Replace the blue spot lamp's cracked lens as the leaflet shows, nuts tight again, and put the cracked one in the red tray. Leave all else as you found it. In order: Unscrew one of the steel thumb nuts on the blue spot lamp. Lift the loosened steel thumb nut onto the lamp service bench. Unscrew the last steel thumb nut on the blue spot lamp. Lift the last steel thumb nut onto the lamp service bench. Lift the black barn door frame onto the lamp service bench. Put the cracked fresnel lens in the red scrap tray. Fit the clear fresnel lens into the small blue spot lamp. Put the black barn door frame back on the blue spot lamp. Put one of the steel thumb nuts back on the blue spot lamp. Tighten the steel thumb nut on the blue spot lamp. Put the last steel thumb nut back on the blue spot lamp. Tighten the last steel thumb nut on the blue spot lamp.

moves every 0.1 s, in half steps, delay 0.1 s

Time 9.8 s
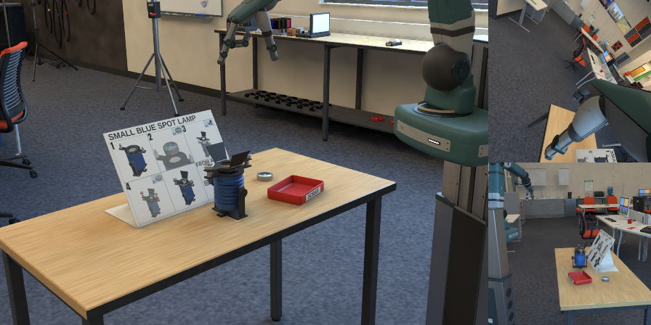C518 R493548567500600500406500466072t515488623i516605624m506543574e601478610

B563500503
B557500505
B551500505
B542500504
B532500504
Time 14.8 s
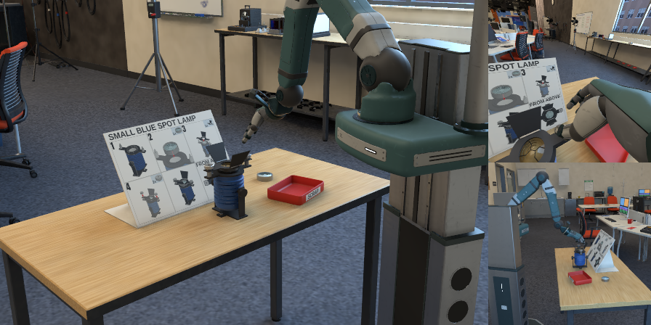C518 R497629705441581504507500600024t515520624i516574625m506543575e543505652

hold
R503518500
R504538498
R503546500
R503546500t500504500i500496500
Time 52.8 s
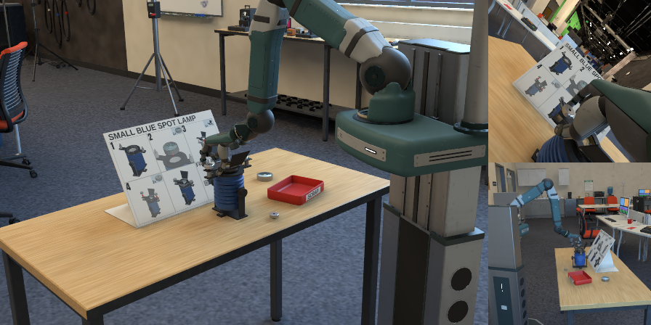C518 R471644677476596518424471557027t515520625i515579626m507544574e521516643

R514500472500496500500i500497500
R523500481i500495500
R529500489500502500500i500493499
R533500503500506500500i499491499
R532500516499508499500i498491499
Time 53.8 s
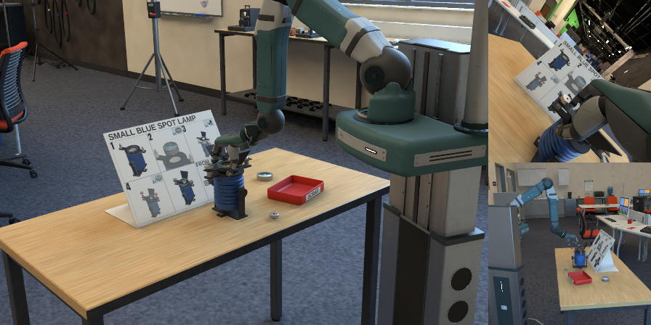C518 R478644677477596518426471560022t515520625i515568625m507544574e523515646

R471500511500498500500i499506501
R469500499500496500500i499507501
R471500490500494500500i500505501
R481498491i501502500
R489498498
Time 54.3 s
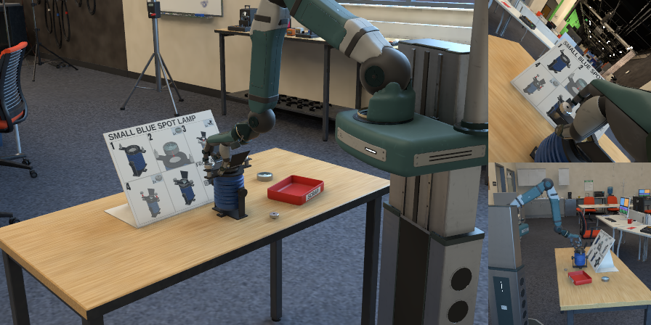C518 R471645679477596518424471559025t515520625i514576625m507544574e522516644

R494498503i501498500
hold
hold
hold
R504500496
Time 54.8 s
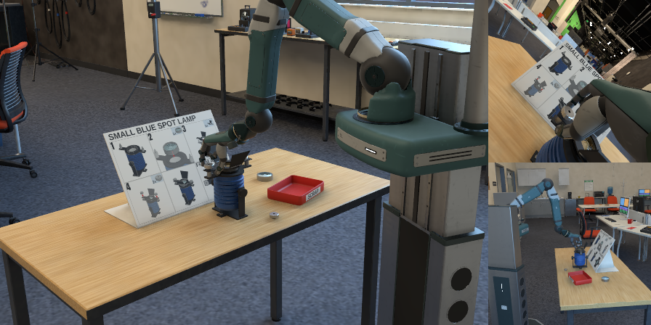C518 R470644679477596518424471558025t515520625i515574625m507544574e521516644

R505502491
R501500484500498500500
R499500477500496500500
R506500473500496500500i500497500
R513500471500496500500i500495500
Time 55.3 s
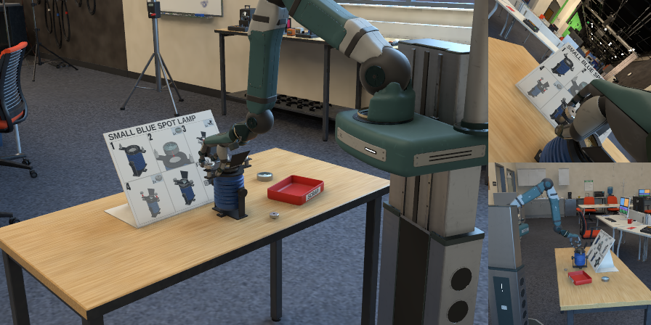C518 R471644675476596517423471557027t515520625i515579626m507544574e521516643

R523500478i500493499
R531500487500502500500i501491499
R534500501500504500500i500490499
R535500515500508500500i499491499
R524500527500508500500i498496499
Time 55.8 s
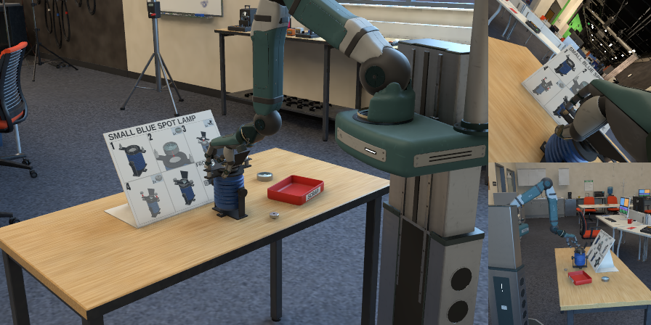C518 R476644671477596518423471557023t515520625i517571625m507544574e521515642

R510502531500508500500i499501500
R498502528i499504500
R487500526i499506501
R478498521i499507501
R469500513500498500500i500509501
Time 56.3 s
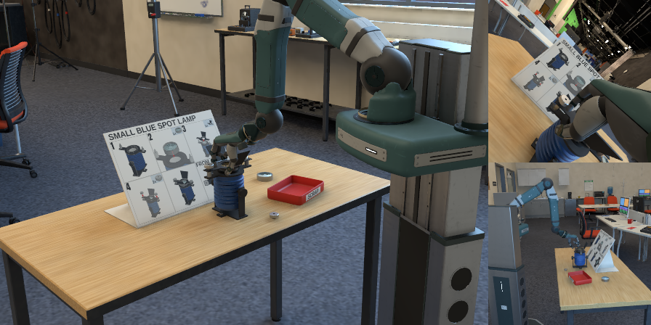C518 R477644679477596519426471560022t515520625i515569625m507544574e523515646

R467500500500496500500i500508501
R473500488500494500500i501506501
R483500477500494500500i501502500
R490498472500494500500i500498500
R502498472i500495499
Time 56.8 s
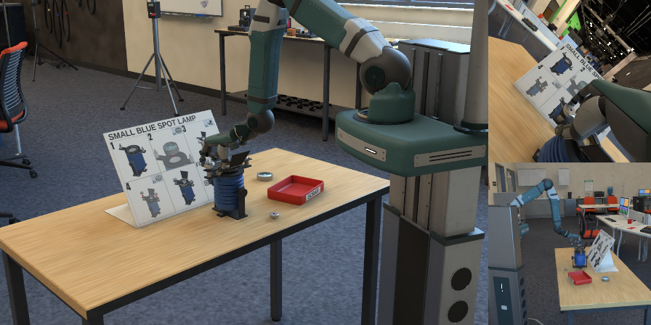C518 R471644677477596518424471557027t515520625i515579626m507544574e521516644

R512500473500496500500i500494500
R523500481500500500500
R532500489i500491499
R534500501500504500500i500490499
R533500514500506500500i499490498
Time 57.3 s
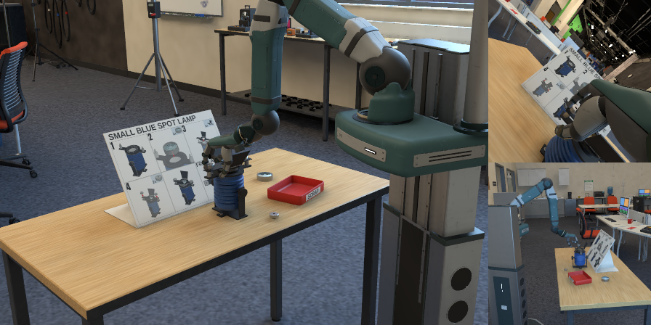C518 R474644671476596518423470556026t515520625i517577626m507544574e521515642

R524500527499508499500i498496499
R511502532499508499500i499501500
R498500528500506500500i499504501
R487500526i499506501
R478500521i499507501
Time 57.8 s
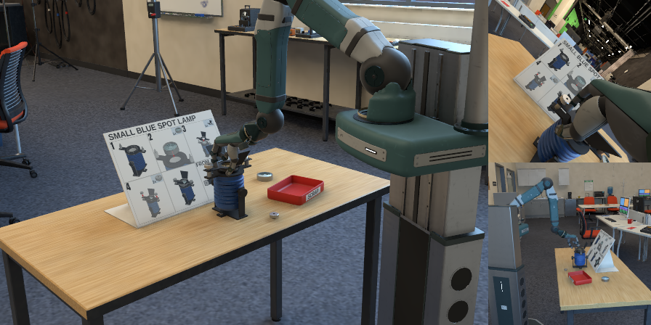C518 R478644678477596518426471560021t515520625i515568625m507544574e523515646

R471500514500498500500i499509501
R467500500500496500500i500508501
R471500487500494500500i501506501
R482500478500494500500i501502500
R492498473500494500500i501500500
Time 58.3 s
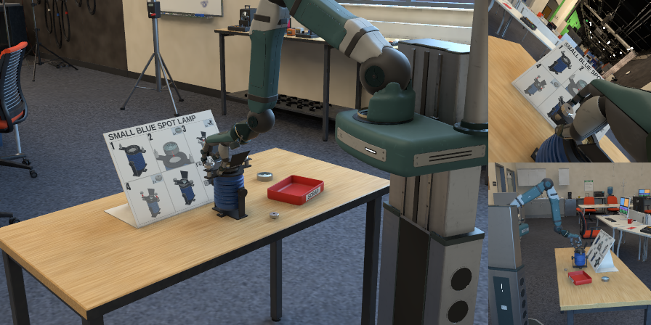C518 R471644678477596518424471558027t515520625i515579626m507544574e522516644

R502498472i500498500
R512500473500496500500i500497500
R522502479i500494499
R529500489500502500500i500493499
R531500501500504500500i500491499
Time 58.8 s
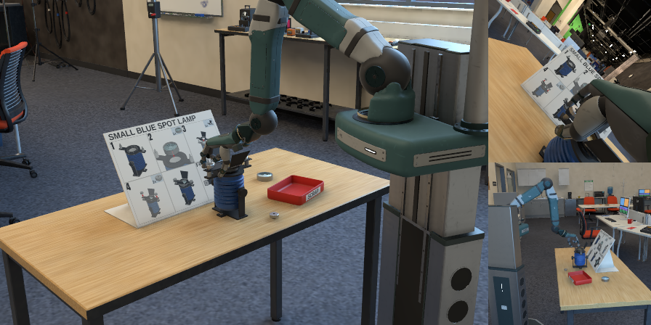C518 R474644671476596517422471556028t515520625i517580626m507544574e521515642

R533500514500506500500i499491499
R527500527500508500500i498492499
R514500535499508501500i498498499
R500502533499506501500i498501500
R490500529500504500500i498504501
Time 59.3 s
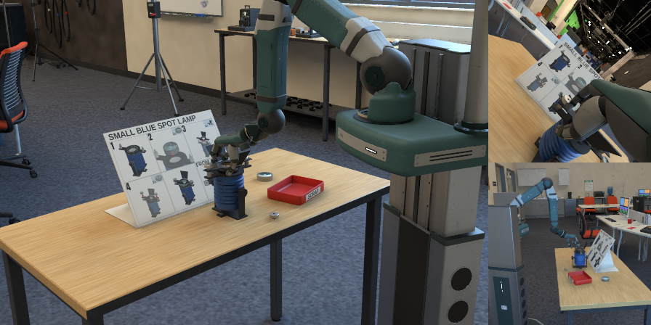C518 R478644677477595519426470560021t515520625i516567624m507544574e523515645

R478500521i498506501
R471500514500498500500i499507501
R469500501500496500500i499507501
R471500490500494500500i500506501
R480500490i501503500
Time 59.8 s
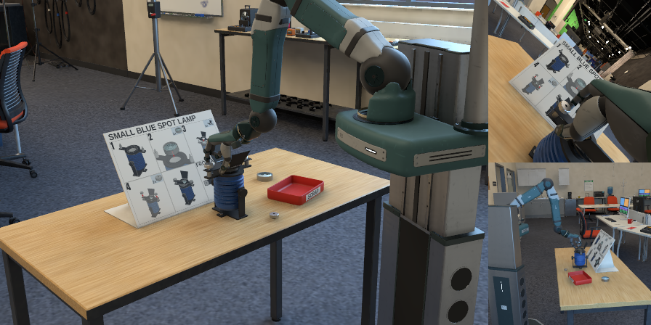C518 R472644679477596518425471559025t515520625i514576626m507544574e522516645

R487500499
Ri501499500
Ri500498500
hold
R500498500i500498500
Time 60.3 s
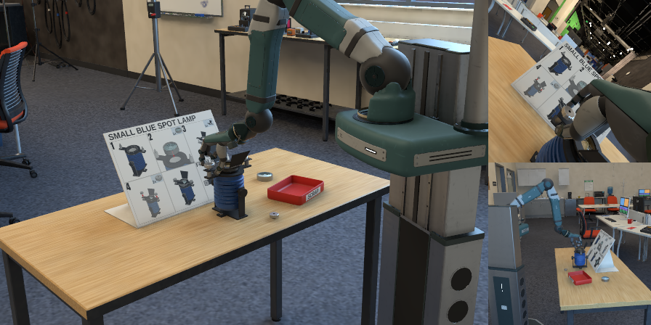C518 R470644679477596518424471558025t515520625i515575625m507544574e521516644

R501498501496504502500
R502498504481520512500
R502498507461538524500
R505498510448552534500
R505496510442558537500t500504500i500496500
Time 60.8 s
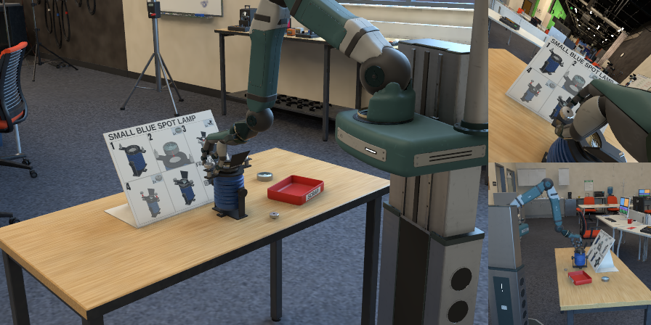C518 R470643679463593501446478581024t515520625i515574625m507544574e523516646

R506498508445556536500t501505499i501495499
R505498507455548529500t500505500i500495500
R504500504474526514500t500504500i500495500
R499498501492506500500t500503500
R499498501500496494500t500504500i500495500
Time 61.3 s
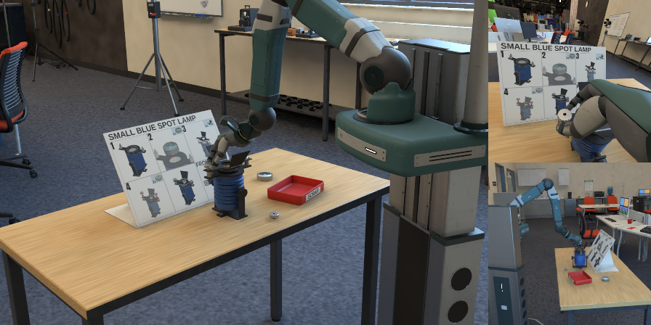C518 R470643680444582487478500598016t515525624i515568625m507544574e524516647

R500500500503494494500t500504500i500495500
R500500500503494494500t500499500i500499500
R497500500504492490500t500506498i501494498m499500499
R494498500510476474500t501512496i502488496m500500497
R490496499518454457500t501515496i502486496
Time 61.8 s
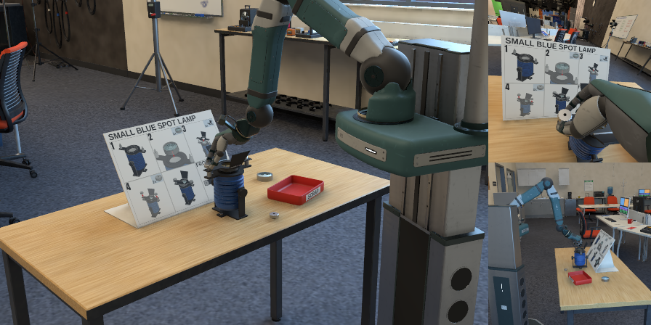C518 R470643680456589486468499595013t516527624i515565625m506544573e525513645

R489494498527436446500t500508498i501492498m500500497
R490496496534424447500t500509498i501490497m500500497
R490496493543416453500t500507499i501492498m500500497
R491498489551410459500t500506499i501494498m500500497
R497502486558412469500m500500497
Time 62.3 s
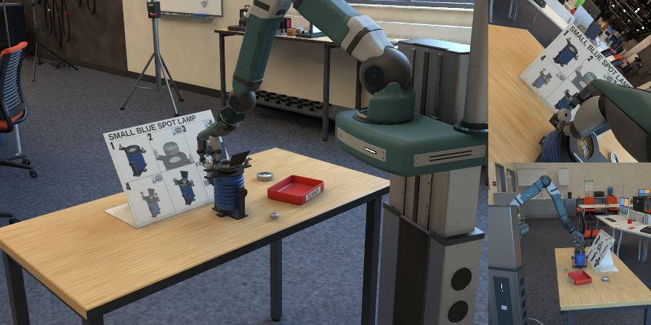C518 R469642680504600509413499550012t516528624i515565625m507544568e524510641

R499504483563418479500t500507498i501491498m500500497
R504504484564428486500t500508498i502489497m500500497
R505506486561442493500t501507498i502491498
R504504490540464498500t501502500i501497499m500500501
R503502494t501498500i500501500
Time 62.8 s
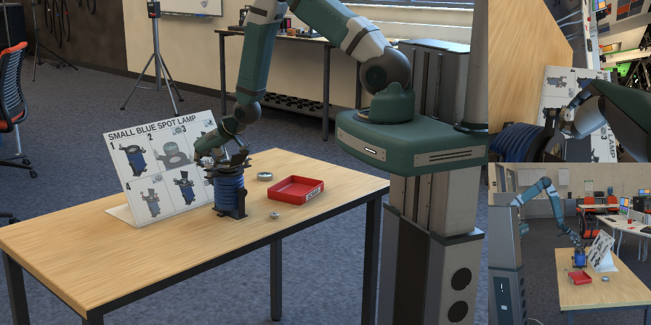C518 R469642679497582557400500495011t515529624i515566625m507544565e521512640

R500500500483514501500t501497500i500503500
R499496504456538501500
R499494510444556505500t500499500
R498494511441566511500
R499496513444574520500
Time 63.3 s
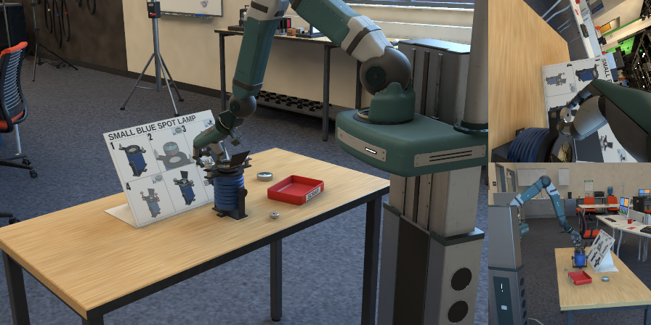C518 R469642679507597525404500529016t515526624i515569625m507544567e523510640

R503498511449578526500t500499500m500499504
R506500508453578533500m500499505
R507500507459578539500i500501500m500500506
R510502507464574546500t500499500m500500502
R513504504470568551500m500500502
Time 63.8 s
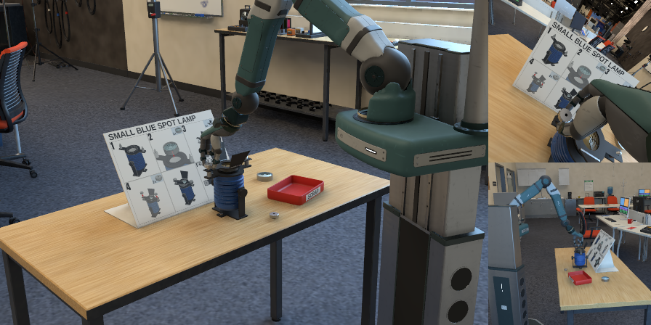C518 R469642680477596487448499585017t515525624i515570625m507543572e525511644

R513504501477558552500m499500502
R510504501482546549500t500503500i500496500
R506504500491524527500
R500502500497504506500i500496500
R499500499501496496500t500500501i500496500
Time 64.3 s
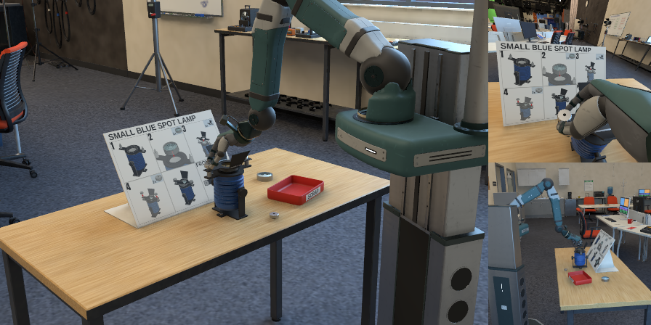C518 R470643680444582487478500598014t515526624i516567625m506543574e524515647

R500498500503494494500t500498500i500496500
R499498501501494493500t500499500i499500500
R497500500501492490500t500506499i500494498m500500499
R494498497510476474500t501513497i501488496m500500497
R492496500518454457500t502517496i503484495
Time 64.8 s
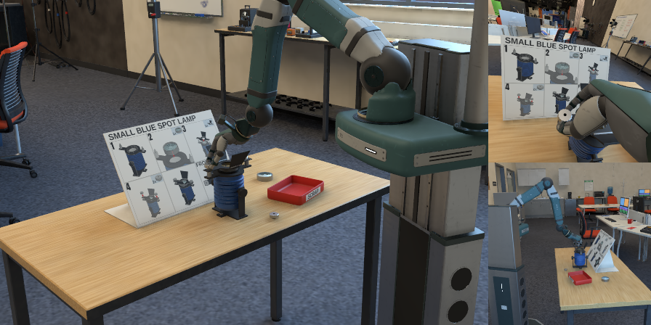C518 R470643680452587486472500596012t515527624i515565625m506543573e524514646

R489494498529436448500m500500497
R488496495536424449500t501515496i503484495m500500497
R490496493543416453500m500500497
R491498489551410459500m500500497
R497500486558412469500t500515496m500500497
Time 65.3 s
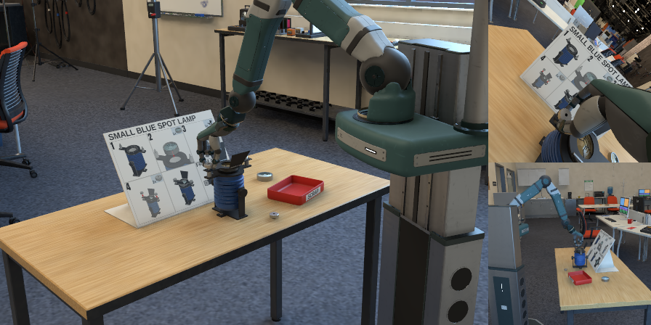C518 R469642680501600503418499557010t516529624i516564625m506544569e525510642

R501502484561416477500
R504504487564428486500m500500497
R505506488561442493500
R505504491537466498500
R503502497514488499500t500514496m500501498
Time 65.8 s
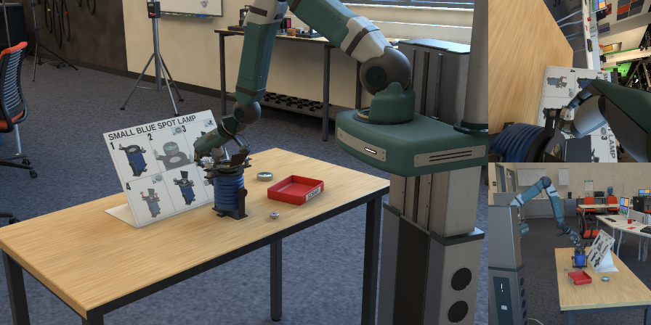C518 R469642679496581558400500494010t516529624i516564625m506544565e521513639

hold
hold
R503500500501498501500t500511497i501488496
R503500500501500501500t500504499i500496499
R500498503480516501500t500499500i500501500m500500501
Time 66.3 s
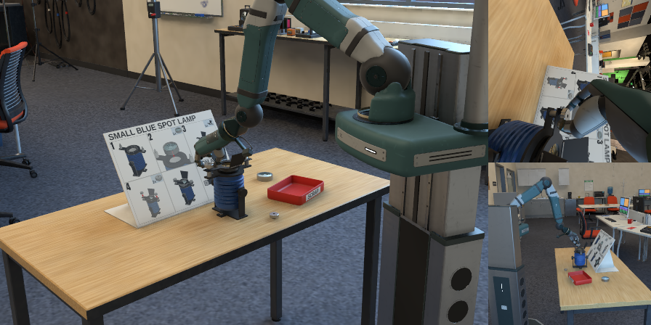C518 R469642679495580560400500492011t516529624i515565625m506545563e520513640

R499496507456538501500t500496500i501503500
R498494511444554505500i501503500
R498494511441566511500
R501496511444572520500
R503498511449576526500
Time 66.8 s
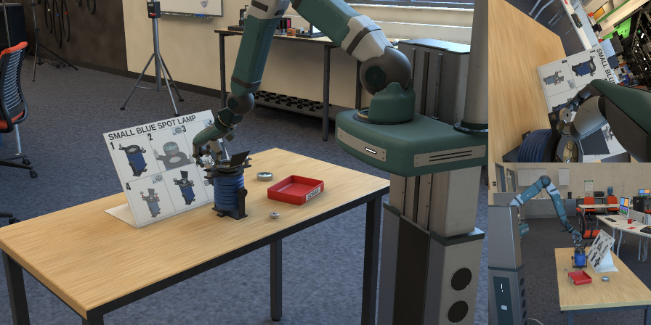C518 R469642680506599514410499543016t516525624i516569625m506545564e524510641

R505500510453578533500t500499500i499500500m500499504
R507500507459578539500m500499507
R510502504464574546500t500498500i499501500m500499507
R511504502468568550500m500500503
R511504499477558552500m500500502
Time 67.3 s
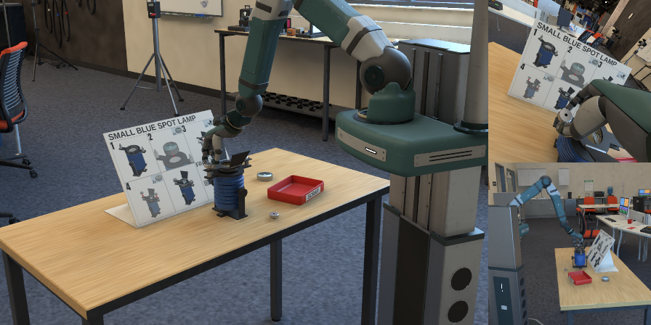C518 R469642680471595485453499588017t516524624i515570625m506543570e525511644

R510504501482546549500t500504500i500496500m500500504
R507504501491524527500
R501502501499504507500i500495500
R500500500501496496500t500499500i500495500
R500498500501494493500i500495500
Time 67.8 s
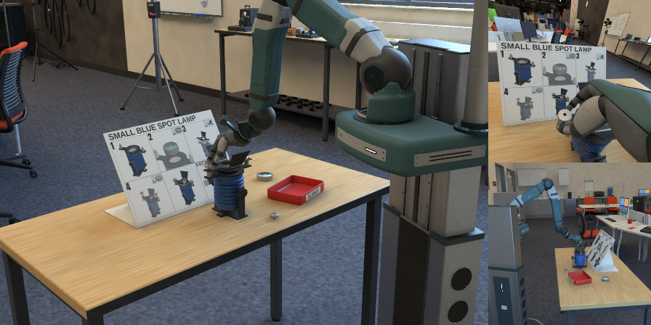C518 R470642680445583487477500597013t516526624i515566626m506543574e524515646

R499498501501494493500t500502499i500497499
R497500500502492491500t500510498i501491497m500500498
R494498497510476474500t501516496i502486495m500500497
R490494499518454457500t501517496i503485495
R489494498529436448500i503484495m500500497
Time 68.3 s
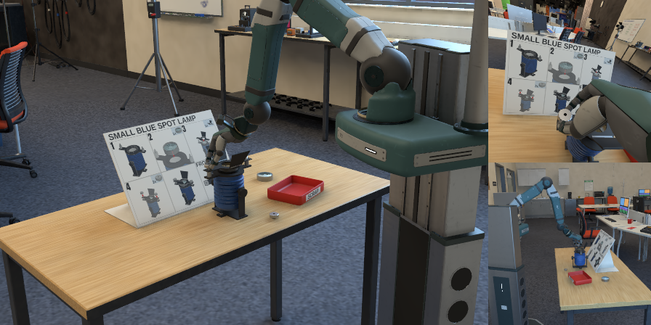C518 R470642680460591485464499593011t516528624i515564625m506543572e525513645

R488494495536424449500m500500497
R490494493543416453500m500500497
R492496490551410459500m500500497
R497498486558412469500
R499500486561416477500m500500497
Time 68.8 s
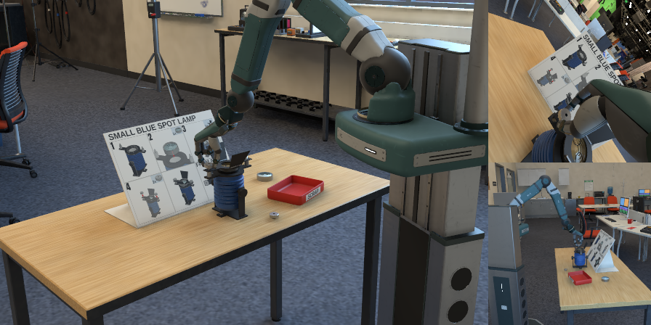C518 R469642680506598520406499535010t516529624i516564625m506543568e524510641

R504502487564428486500
R505502488561442493500m500500497
R505500491537466498500
R504500496514488499500
Rt500514496m500501498
